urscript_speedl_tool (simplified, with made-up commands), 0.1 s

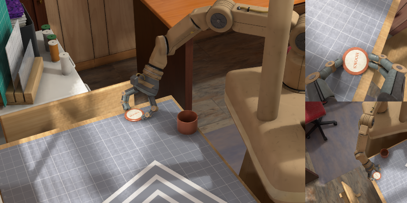R -88 934 1192, -44 79 -43, -78 -10 62, 52, tips 0 -35 111, 10 31 112, -10 32 112. Camera 943, -2 60 80, 100 3 0

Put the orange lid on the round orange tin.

speedl(in_tool([0.000, -0.003, -0.003, 0.00, 0.00, 0.00]), a=5)
rq_move(134)
set_thumb([0.000, 0.000, 0.000])
set_index([0.000, 0.000, 0.000])
set_middle([0.000, 0.000, 0.000])
